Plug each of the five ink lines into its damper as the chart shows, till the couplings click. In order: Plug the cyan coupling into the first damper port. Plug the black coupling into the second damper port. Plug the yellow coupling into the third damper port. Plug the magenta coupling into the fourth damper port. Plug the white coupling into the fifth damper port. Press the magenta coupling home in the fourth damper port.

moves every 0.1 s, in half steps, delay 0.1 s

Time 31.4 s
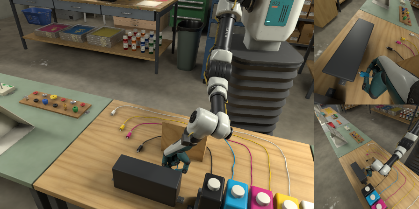C535 R521665382514592463414529542002t516534607i518557608m506545562r489543555l477542550e566606464

R502494485500500500500
R500494481t504515492i503485492r500500501
R498492477t504518490i503483490
R497492475t505520488i504481488
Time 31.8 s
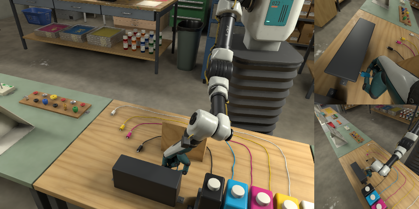C535 R521665381514592464414529543002t515535606i518557608m506545562r489543555l477542550e566604462

R496492476t506521487i505479485
R499490478t506523485i505477482
Rt507523485i506476482
R500488481
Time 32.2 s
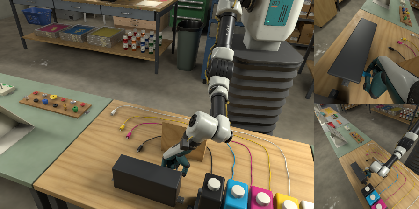C535 R520666379514592464415529543000t514537604i518558608m506545562r489543556l477542551e566602459

hold
hold
R500488481
R498486480
hold
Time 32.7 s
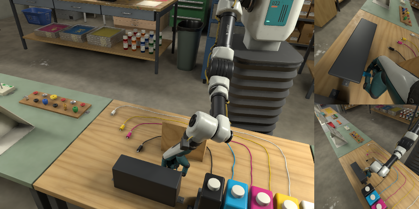C535 R520665379514592464415529543000t514537604i518558608m506545562r489543556l477542551e566602459

hold
hold
hold
R503492495t506520488i505478484m500499501l501499501
R503496502500500500500t505510496i503488492m500499505r500500502l501498503
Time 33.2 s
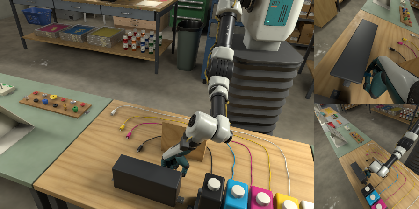C535 R520665378514592464414529543000t514537604i518558608m506545562r489543556l477542551e566601458

R503496502t503497501i500501498m500500508r500498505l501498504
Rt502492503i498506499m500499510r500498505l501498505
Rt501491503i495506499r500499504
Rt501493501i498505499m500499504
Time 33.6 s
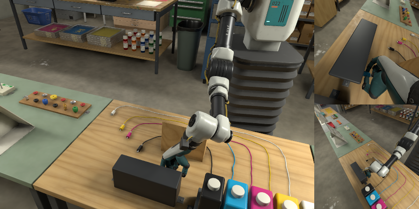C535 R520665378514592464415530543004t517534606i519561608m506544570r490542560l478540555e566602459

Rt500498499i499502500r500500502l500500502
Rt500501499r500500502
Ri500499501r500500502
R501496506i500499500l501500502
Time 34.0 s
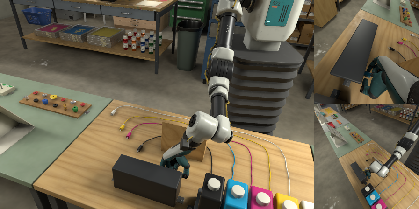C535 R520665378514592464415529543011t517528606i517566608m506543574r490542563l478539558e566602459

Rr500499501
hold
Rr500499501
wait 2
R502480504
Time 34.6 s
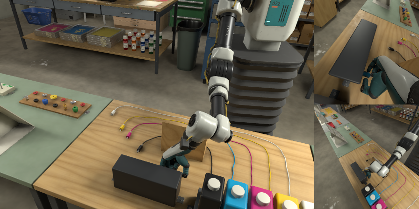C535 R520665379514592464415529543010t517529606i517565608m506543574r490541565l479539560e566602460

R500464507
R483456520
R460460534
R434474546501498503500
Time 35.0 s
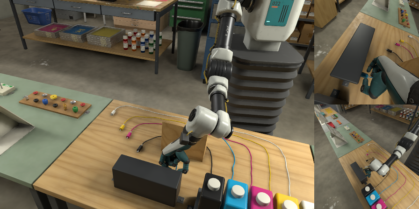C535 R520661379514592464414529543010t517529606i517565608m506543574r490540566l479539560e565604462

R418488553
R412496556501498503500
R410496558501498503500
R410496558501498503500
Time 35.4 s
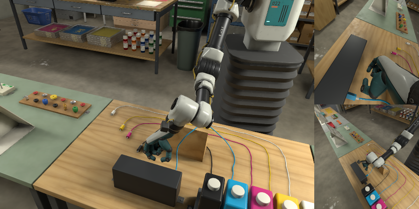C535 R503657390513593465414528542010t517529606i517565608m506543574r490540566l479539560e554606470

R414496560502498504500
R423500568502496508500
R442508579503492514500
R480518589505486519500
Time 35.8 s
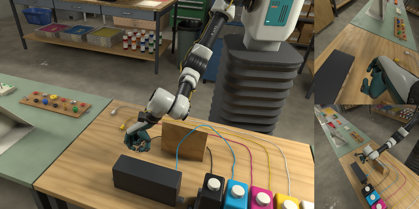C535 R485657402511593466412525540010t517529606i517565608m506543574r490540566l479539560e542606480

R517526590506484525500
R537528584506484525500
R541524567505486522500
R533518549504488517500
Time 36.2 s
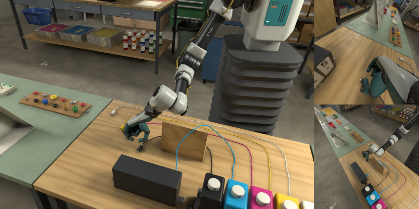C535 R484663420499595470406509532010t517529606i517565608m506543574r490540566l479539560e541612501

R522512533503492511500
R509504515501496506500
hold
hold
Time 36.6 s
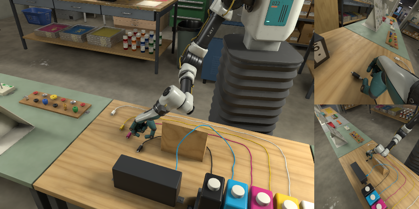C535 R489666428493596472403500526010t517529606i517565608m506543574r490540566l479539560e544615511

R503498499
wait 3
R502498497
hold
hold
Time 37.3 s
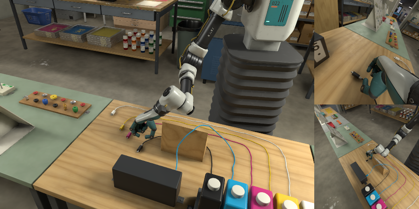C535 R489666428493596472403500526010t517529606i517565608m506543574r490540566l479539560e544615511

hold
R500512488499498502500
R498526477499494502500
R495534474500494500500
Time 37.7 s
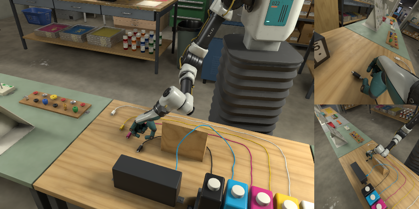C535 R489666427493596472403500526010t517529606i517565608m506543574r490540566l479539560e545615510

R496534476500494500500
R498530485
R500522493
R501508498
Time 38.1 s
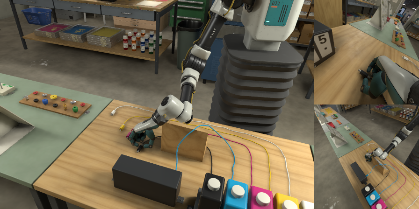C535 R488674422494596471402500522010t517529606i517565608m506543574r490540566l479539560e548616504

hold
hold
hold
Rt500504500i501495500
hold
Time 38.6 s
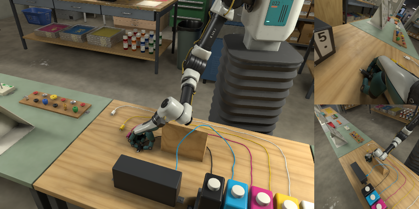C535 R488676421494595471402500521010t518530606i517565608m506543574r490540566l479539560e548616503

Ri501495500
Ri499500500
Rt500507497i501492496m500500499r500500499l500500499
Rt501516491i503484490m500500497r500500497l500500497
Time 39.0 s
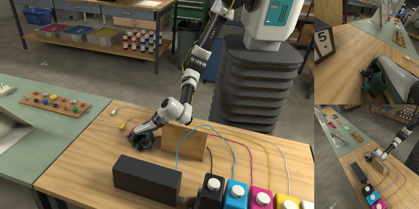C535 R488676422494595471402500522005t518532606i518561608m506543574r490540566l479539560e548616503

Rt503522486i505478485l501500497
Rt503520488i504481488m500500497r500500497
Rt503517491i503484492m500500497r500500497l501501497
Rt502512494i502488495m500500497
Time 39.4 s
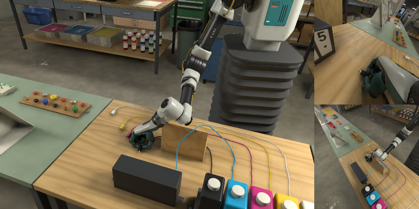C535 R488676422494596471402500522001t517535605i519558606m506543571r490540563l479539557e548616503

Rt502509495i502490496m500500497r500500497l500500498
Rm500500497r500501497l500500498
R501496498m500500497l500500498
R501482498
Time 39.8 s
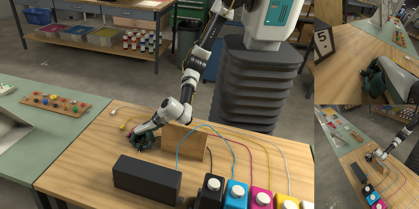C535 R488676422494596471402500522001t518534606i519558607m507543567r490541559l479540554e548616503

R503460499i501491496m500500497r500501498l500501498
R503432502497502501500
R503414502494504499500
R506398501489506498500t501513492i502489494m500502499r500501499l500501499
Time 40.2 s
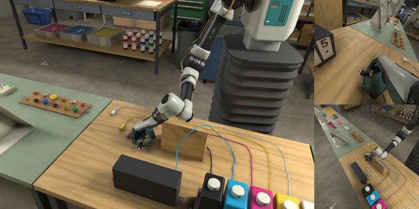C535 R488671422493595471402500522002t518534606i519558607m507543564r490542557l478541552e546615505

R511390502485508498500t502516491i503487493
R512386503483510497500t502518489i503484491
R518388502482510496500t503520488i504483490
R531392496484510495500t503522486i504481488
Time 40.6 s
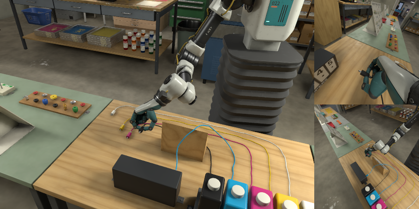C535 R489648422493592462404504527002t518535606i518558607m507545563r490543556l478542551e538612511

R550406488485510493500t504523485i505480487
R574428475489508495500t504524484i505478486
R592454465491504495500
R601478454497502493500
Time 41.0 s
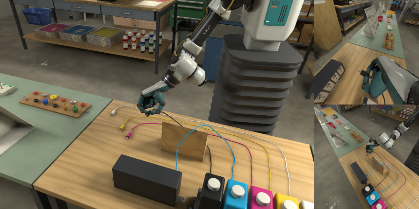C535 R498629420493588452406510533001t518535605i518558607m507545563r490543556l478542551e538611509

R591492443499500490500
R562506423502498485500t503522486i504480487
R525518405504496482500t503518489i504483490m500500499r499501499
R492534403508496479500t502514492i503487493l500501499
